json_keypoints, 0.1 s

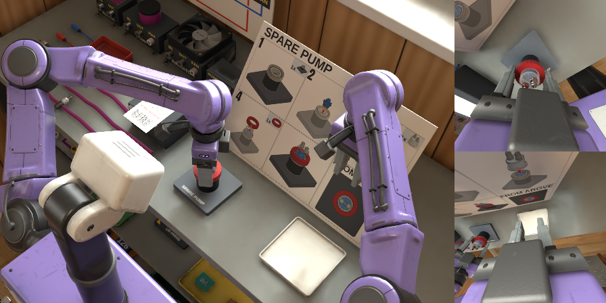R 532 -110 191, 0 0 -100, 0 -100 0, 30. L 411 146 72, 0 0 -100, -78 -63 0, 58. Base. Camera -89 -376 1076, 44 41 -79, 70 -72 2
{"right": {"points": [531.8, -109.8, 311.2, 531.8, -85.1, 191.2, 531.8, -134.7, 191.2]}, "left": {"points": [411.1, 145.9, 192.0, 380.8, 121.3, 72.0, 441.6, 170.7, 72.1]}, "base": [0.0, 0.0, 0.000]}

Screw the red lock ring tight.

{"right": {"points": [531.6, -110.0, 311.2, 531.6, -85.1, 191.2, 531.6, -134.8, 191.2]}, "left": {"points": [410.4, 145.4, 191.9, 376.4, 144.4, 71.8, 444.8, 146.3, 71.9]}, "base": [0.0, -0.1, 0.000]}
